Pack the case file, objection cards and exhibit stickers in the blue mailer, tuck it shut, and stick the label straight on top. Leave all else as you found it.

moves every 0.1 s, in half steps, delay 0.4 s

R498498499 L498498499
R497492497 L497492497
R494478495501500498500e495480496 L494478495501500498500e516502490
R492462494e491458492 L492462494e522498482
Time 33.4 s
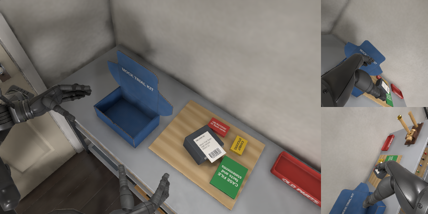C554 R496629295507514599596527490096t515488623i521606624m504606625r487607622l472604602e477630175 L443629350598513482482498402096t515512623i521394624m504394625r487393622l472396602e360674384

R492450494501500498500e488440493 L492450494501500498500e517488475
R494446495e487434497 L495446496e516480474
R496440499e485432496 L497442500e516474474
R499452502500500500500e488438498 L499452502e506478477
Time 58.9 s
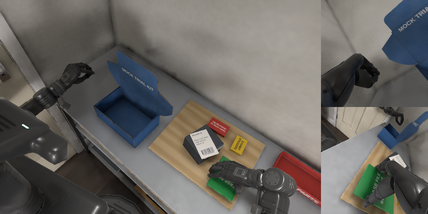C554 R570689308499600501418498557096t516489623i521606624m504605625r488605622l472600604e562664230 L427675426556550566468587462000t513458622i522450626m504449626r488449622l472447609e337684332

R407490548
R404498551500502500500 Li499502499
R404500551
R403498550502504501500 Lt501498500
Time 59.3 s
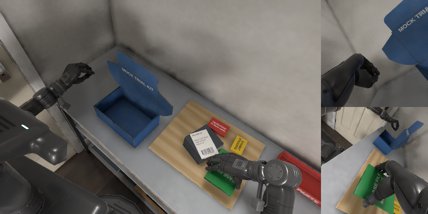C554 R559679313499600501419498558096t515489623i521606624m504605625r487605622l472600604e565661233 L427675426556550566468587462000t513458622i522450626m504449626r488449622l472447609e337684332

R403498550
R404500551502502501500 Lm500502499
R404500551502502501500
R404498548
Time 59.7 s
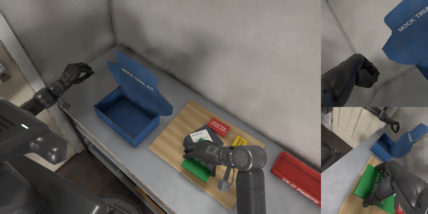C554 R536679325499600500420499560096t515489623i521606624m504605625r487605622l472600604e564667244 L427675426556550566468587462000t513458622i521450625m504449626r488449622l472447609e337684332

R404498548502502501500
R406498550501504498500
R406498550
R409498552502502501500
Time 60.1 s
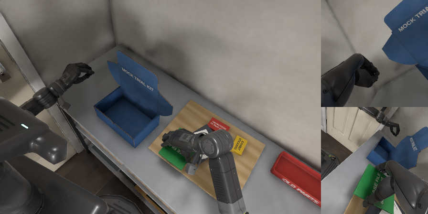C554 R515679336499600500421499561096t515489623i521606624m504605625r487605622l472600604e561672261 L427675426556550566468587462000t513457622i521449625m504449626r488449622l472447609e337684332

R411498556
R414498561502502501500t498528504
R417498567
R425500573503502500500e437500578
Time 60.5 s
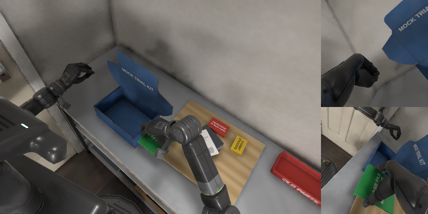C554 R498679345499600500422499563096t515489623i521606624m504605625r487605622l472600604e553676280 L427675426556550566468587462000t513457622i521449625m504449626r488449622l472447609e337684332

R431500578
R437498578502502501500
R444498575
R458498558
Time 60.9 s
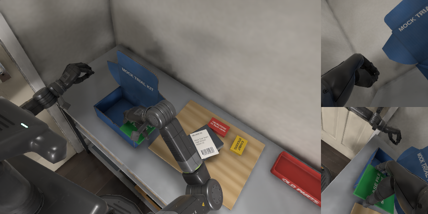C554 R480680360499600500423499563096t514489623i521606624m504605625r487605622l472600604e541676298 L426675426556550566468587462000t513457622i521449625m504449626r488449622l472447609e337684332

R473498540
R489496520
hold
R501498498t500527505m500493501
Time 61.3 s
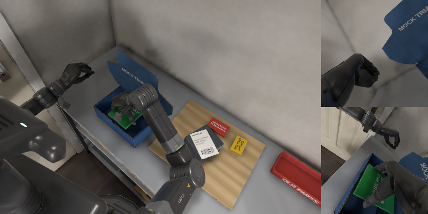C554 R467680376499600500423499564096t514489623i521606624m504605625r487605622l472600604e529672311 L426675427556550566468587462000t513457622i521449625m504449626r488449622l472447609e337684332

hold
hold
hold
R503496497
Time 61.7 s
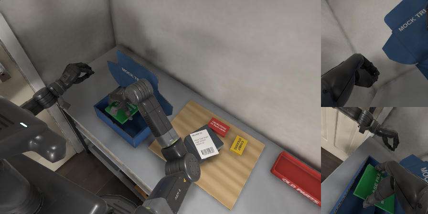C554 R466680379499600501423499564096t514488623i521605624m504605626r487605622l472600604e527672312 L427675426556550566468587462000t513457622i521449625m504449626r488449622l472447609e337684332

R504496495
hold
Rt501528505i500486504
hold
hold
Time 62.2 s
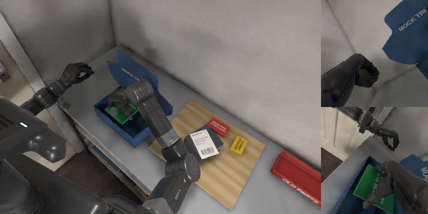C554 R466680379498600501423498564096t514488623i521605624m504605626r487605622l472600604e528672312 L426675426556550566468587462000t513457622i521449625m504449626r488449622l472447609e337684332

R500510497
R498524499
R498544499
R500558497
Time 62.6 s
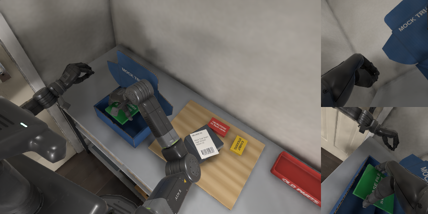C554 R466680378498600501423498564096t515489623i521606624m504605626r487605622l472600604e528672312 L426675426556550566468587462000t513457622i521449625m504449626r488449622l472447609e337684332

R503566497
R503566497
R501556498
R500540497
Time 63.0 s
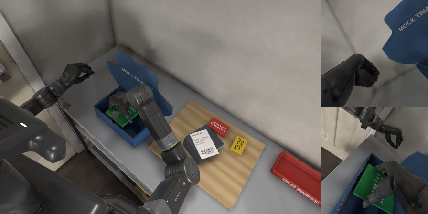C554 R465691378498600500423499564096t515489623i521606624m504605626r487605622l472600604e527676309 L426675426556550566468587462000t513457622i521449625m504449626r488449622l472447609e337684332

R500528497
R500518497t499527504r501495501
R501508498
hold
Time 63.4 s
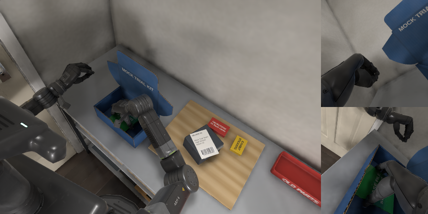C554 R466702378498600500423498564096t515489623i521606624m504605626r487605622l472600604e527682305 L427675426556550566468587462000t513457622i521449625m504449626r488449622l472447609e337684332

hold
hold
Rt499513503i500493502m500497500r500498501
Rt500499500i500501500m500499500r500499500
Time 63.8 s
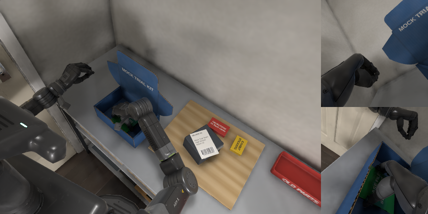C554 R465704378499600501423499564096t515489623i521606624m504605626r488605622l472600604e526683304 L426675426556550566468587462000t513457622i521449625m504449626r488449622l472447609e337684332

Rm500501500r500501500l500501499
Rt500500499i500502499m500502499r500502499l500502499
Rt500500499i500503499m500503499r500503499l500503498
Rt500498499i500505498m500504498r500504499l500504498
Rt500495497i500511494m500505497r500506497l500507496
Rt500494497i500506497m500505498
Rt500497498i500502498
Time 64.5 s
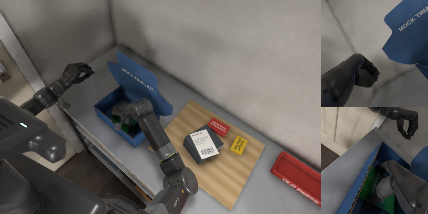C554 R466704378499600501423498564096t515485621i521606624m504606625r488606621l472602603e527683304 L427675426556550566468587462000t513457622i521449625m504449626r488449622l472447609e337684332

Rt500500501i500500499l500502499
Rt500501500i500502498r500501500
Rt500501500i500503498
Ri500504498
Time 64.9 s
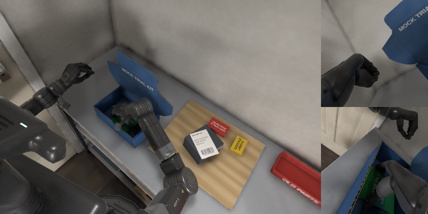C554 R466704378499600501423498564096t515480619i521610622m504612622r488612619l472608599e527683304 L426675426556550566468587462000t513457622i521449625m504449626r488449622l472447609e337684332

hold
hold
Rl500501499
hold
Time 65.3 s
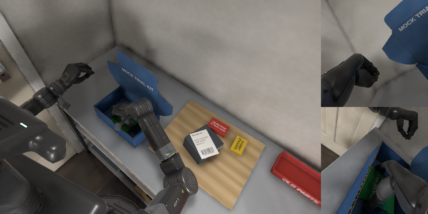C554 R466704378499600501423498564096t515482620i521608623m504612622r488613618l472609599e527683304 L426675426556550566468587462000t513457622i521449625m504449626r488449622l472447609e337684332

hold
hold
Rl499503498
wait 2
Rl499500500
Rl500499500
hold
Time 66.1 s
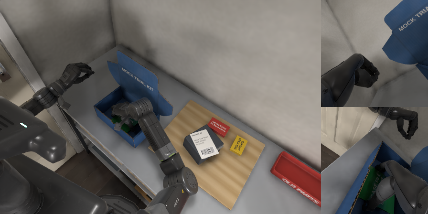C554 R466704378499600501423498564096t515482620i521608623m504612622r488613618l473609599e527683304 L426675426556550566468587462000t513457622i521449625m504449626r488449622l472447609e337684332

hold
hold
hold
hold
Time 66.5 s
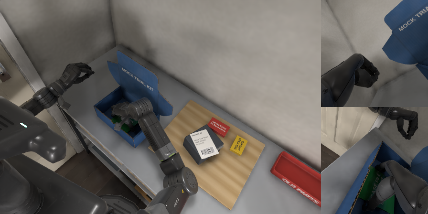C554 R466704378499600501423498564096t515482620i521608623m504612622r488613618l472610598e527683304 L426675426556550566468587462000t513457622i521449625m504449626r488449622l472447609e337684332

Rl500500501
hold
hold
hold
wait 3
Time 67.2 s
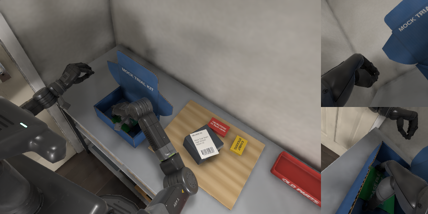C554 R466704378499600501423498564096t515482620i521608623m504612622r488613618l472610598e527683304 L426675426556550566468587462000t513457622i521449625m504449626r488449622l472447609e337684332

R501490498
R501474498
R500450497
R500426497
R504408495
R508400491501500498500
R524418473503500497500
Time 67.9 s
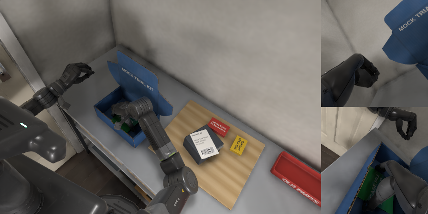C554 R466699378498600501423498564096t515482620i521608623m504612622r488613618l472610599e527681305 L427675426556550566468587462000t513457622i521449625m504449626r488449622l472447609e337684332

R550450451505500497500e555480477
R570480433507500495500
R576494428508498494500
R576500425508498494500
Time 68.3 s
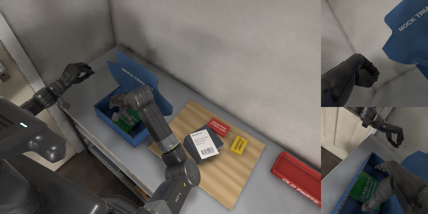C554 R468680376500600502423498564096t515482620i521608623m504612622r488613618l472610599e530673310 L426675426556550566468587462000t513457622i521449625m504449626r488449622l472447609e337684332

R575500427508498494500
R575502427506498492500
R576502428506498492500
R578500429507498495500
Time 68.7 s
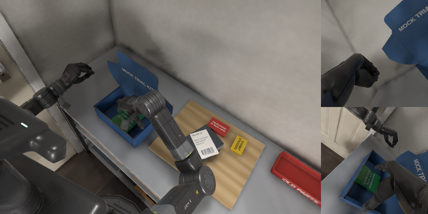C554 R481678364503600507423498564096t515482620i521608623m504612622r488613618l472610599e544673297 L427675426556550566468587462000t513457622i521449625m504449626r488449622l472447609e337684332

R580500431508498494500
R583502439508498494500
R589502451506498492500
R594500473506498492500
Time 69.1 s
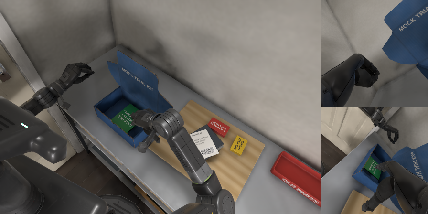C554 R497678349508599514422498563096t515482620i521608623m504612622r488613618l472610599e556673277 L426675426556550566468587462000t513457622i521449625m504449626r488449622l472447609e337684332

R598500497508498494500
R596500521508498494500
R594500540506498492500
R586500552506500492500
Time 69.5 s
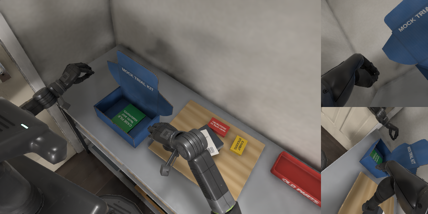C554 R516678338513597520421498561096t515482620i521608623m504612622r488613618l472610599e564668255 L427675426556550566468587462000t513457622i521449625m504449626r488449622l472447609e337684332

R583500560507500495500
R580500563507500495500
R579500562507498495500
R579498562508498494500
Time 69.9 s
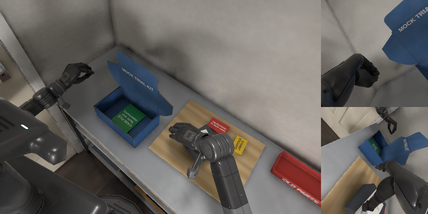C554 R538679345517595526420498560096t515482620i521608623m504612622r488613618l472610599e565665253 L427675426556550566468587462000t513457622i521449625m504449626r488449622l472447609e337684332

R577498560506500492500
R577500560506500492500
R575500556507500495500
R563498549507500495500
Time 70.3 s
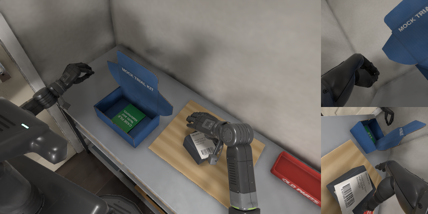C554 R554679357519594530419498559096t515482620i521608623m504612622r488613618l472610599e564665263 L427675426556550566468587462000t513457622i521449625m504449626r488449622l472447609e337684332

R545498534
R526496519503500497500
R509496508
R502498501
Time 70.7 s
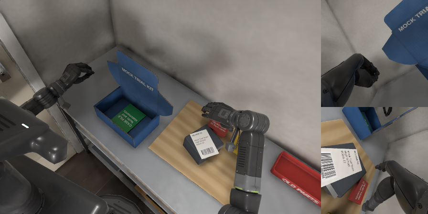C554 R572679371523591534419498558096t515482620i521608623m504612622r488613618l472610599e563662275 L427675426556550566468587462000t513457622i521449625m504449626r488449622l472447609e337684332

hold
hold
R498512499t500503501i500501499m500497501r500497502l500498501
R500532500
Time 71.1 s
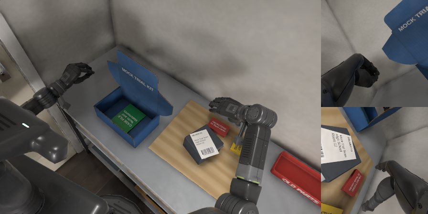C554 R575679374524591535419499558096t515482620i521608623m504612622r488613618l472610599e562661278 L427675426556550566468587462000t513457622i521449625m504449626r488449622l472447609e337684332

R500558500r500497501l500498501
R500572503t500501501
R500574500
R500564500
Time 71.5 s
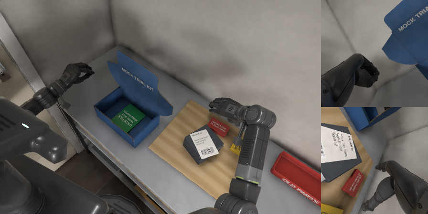C554 R575684374524591535419499558096t515484621i520605624m504610623r488611620l472608600e562663277 L427675426556550566468587462000t513457622i521449625m504449626r488449622l472447609e337684332

R498548499
R498530499
R500512497
hold
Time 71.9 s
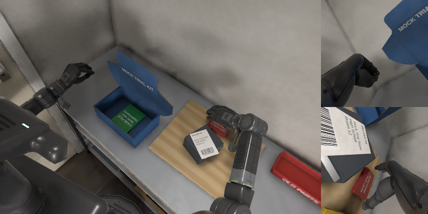C554 R575698374524591535419499558096t515484621i520605624m504610623r488610620l472607600e559668276 L427675426556550566468587462000t513457622i521449625m504449626r488449622l472447609e337684332

hold
hold
Ri501504498
Rt500506502i501494501m500495502r500496502l500496503
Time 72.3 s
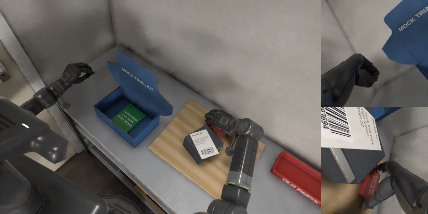C554 R575702374524591535419499558096t515484621i520605624m504610623r488610620l472607600e558670276 L427675426556550566468587462000t513457622i521449625m504449626r488449622l472447609e337684332

Ri501494501
Ri500501500r500496501
Rt500499500m500495500r500495500l500497502
R501500498t500497499m500495500r500495500l500497502
Rt500497499m500495500r500495500l500497502
Rm500495500r500495500l500497502
Rm500495500r500495500l500496502
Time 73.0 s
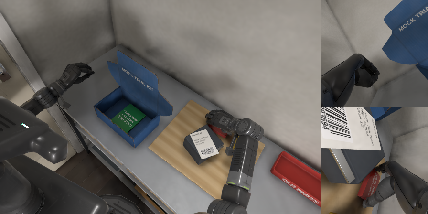C554 R575702374524591535419499558096t515489623i521601626m504604625r488604621l472603603e559670276 L427675426556550566468587462000t513457622i521449625m504449626r488449622l472447609e337684332

Rm500495500r500495500l500496502
Rm500495500r500495500
Rm500495500r500495500l500497501
Rm500495500r500495500l500496502
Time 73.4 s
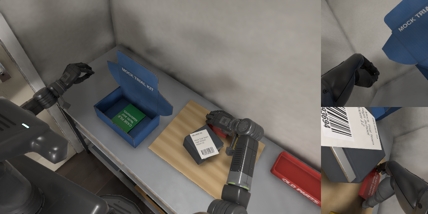C554 R576702374524591535419499558096t515486622i521603625m504598625r488598621l472599605e558670276 L427675426556550566468587462000t513457622i521449625m504449626r488449622l472447609e337684332

Rt500509503m500499500r499500500l500499500
Rt500519504i500495501m500498500
Rt500529505i500490503m500495500
R498498499t501531503i500487503m500489499r500501500l500501500
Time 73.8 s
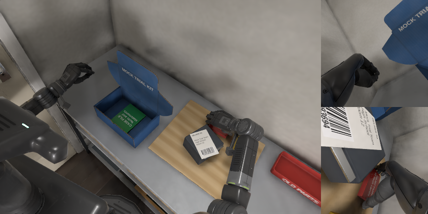C554 R576702374524591535419499558096t515485622i521603625m504593625r488592621l473595607e558670276 L427675426556550566468587462000t513457622i521449625m504449626r488449622l472447609e337684332

Rm500486499
Rm500485499
Rt501526502
hold
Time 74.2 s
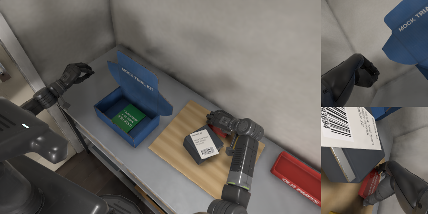C554 R576702374524591535419499558090t515493624i521599626m504596625r487593621l473594607e559670276 L427675426556550566468587462000t513457622i521449625m504449626r488449622l472447609e337684332

R498492499
R498482499
R501462498
R500438497
R494418495
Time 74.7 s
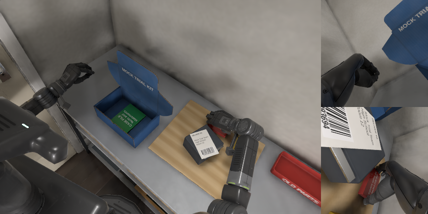C554 R575702374524591535419499558089t515494624i521599626m504596625r487593621l473595607e559670276 L427675426556550566468587462000t513457622i521449625m504449626r488449622l472447609e337684332

R484406487t499525502i500489502
R465418474
R439448455
R420478440500502500500
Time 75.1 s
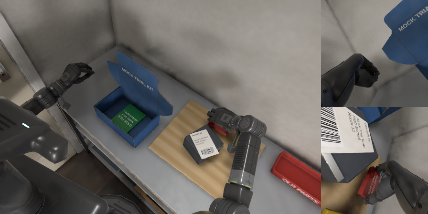C554 R575693374524591535419499558088t516494624i521599626m504596625r487593621l473595607e560666276 L427675426556550566468587462000t513457622i521449625m504449626r488449622l472447609e337684332

R414492435
R411498435
R410500437
R412500437499502502500
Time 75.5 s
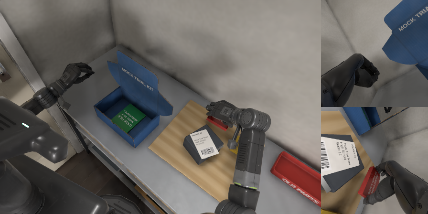C554 R563679366525590535419499559088t515494624i521598626m504596625r487593621l473595607e563665268 L427675426556550566468587462000t513457622i521449625m504449626r488449622l472447609e337684332

R412500437
R409500441500502503500
R405498449500502503500
R401498466
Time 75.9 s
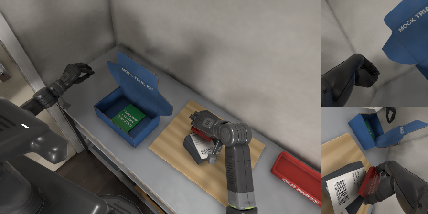C554 R545679352525590535420499560088t515494624i521598626m504596625r487593621l473595607e564667255 L427675426556550566468587462000t513457622i521449625m504449626r488449622l472447609e337684332

R398500489500502500500
R399500516t498524502m501484499
R405498541
R412496560499500502500 Lt501499500
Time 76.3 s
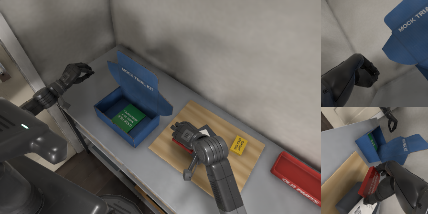C554 R525679342525590535421499561088t515494624i521598626m504596625r487593621l473595607e563669251 L427675426556550566468587462000t513457622i521449625m504449626r488449622l472447609e337684332

R419498571499502502500
R425498576
R428498576
R428496576
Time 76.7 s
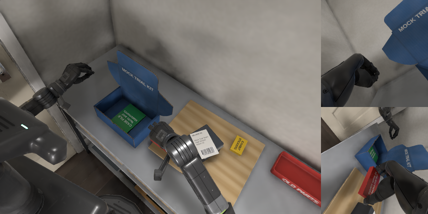C554 R504679349525590534422499562088t514494624i521598627m504596625r487593621l473595607e556676272 L427675426556550566468587462000t513457623i521449625m504449626r488449622l472447609e337684332

R428496576503502500500t500524503
R430498577
R432498574
R442498561
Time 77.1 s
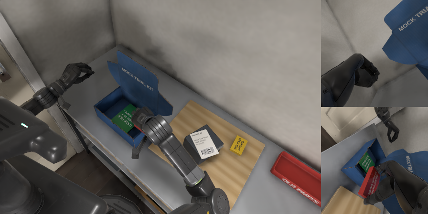C554 R488679366526591533422499563088t514494624i521598627m504596625r487593621l473595607e544677294 L426675426556550566468587462000t513457623i521449625m504449626r488449622l472447609e337684332

R460498542502500501500t501524503i500491502m500484500
R477498525
R492496509
hold
